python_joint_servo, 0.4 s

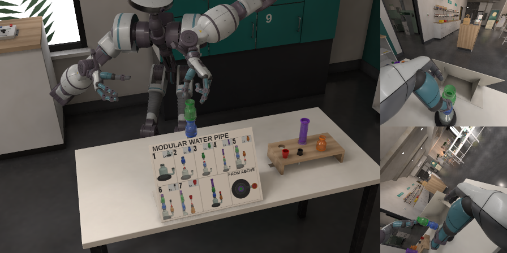R joints 67 45 -19 133 56 -50 105, 674 -66 1070, 14 98 -11, 98 -16 -14, 119, tips 21 -14 152, 30 130 154, 6 130 155. L joints 4 133 39 119 70 -70 141, 777 284 1087, 49 -23 -84, -45 -89 -1, 43, tips 21 -15 153, 21 -102 154, 9 -54 92. Torso joints 289. Base. Camera 2367 525 1979, -83 -14 -54, -14 99 -4
right.servo_j([1.174, 0.782, -0.328, 2.326, 0.981, -0.879, 1.835])
right.gripper.move(0.119)
right.move_thumb(0.021, -0.014, 0.152)
right.move_index(0.030, 0.130, 0.154)
right.move_middle(0.006, 0.130, 0.155)
left.servo_j([0.068, 2.318, 0.685, 2.072, 1.230, -1.220, 2.465])
left.gripper.move(0.043)
left.move_thumb(0.021, -0.015, 0.153)
left.move_index(0.021, -0.102, 0.154)
left.move_middle(0.009, -0.054, 0.092)
torso.move(0.289)
base.move(0.000, 0.000, 0.000)

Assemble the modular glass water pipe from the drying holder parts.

right.servo_j([1.175, 0.782, -0.328, 2.327, 0.979, -0.881, 1.836])
left.servo_j([0.161, 2.223, 0.609, 2.090, 1.241, -1.335, 2.479])
left.gripper.move(0.044)
left.move_thumb(0.021, -0.014, 0.153)
left.move_middle(0.009, -0.055, 0.092)
